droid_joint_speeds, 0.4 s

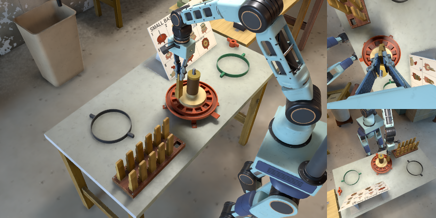R joints -14 30 -29 99 17 56 -101, 518 -75 249, -1 0 -100, 98 -20 -1, 11. Torso joints 408. Base. Camera 77 817 1176, 33 -56 -76, -87 -50 -1

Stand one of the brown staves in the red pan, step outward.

[0.38, 0.34, 0.00, -0.48, 0.13, 0.17, -0.31, 1.00, -0.001, 0.000, 0.000, 0.000]
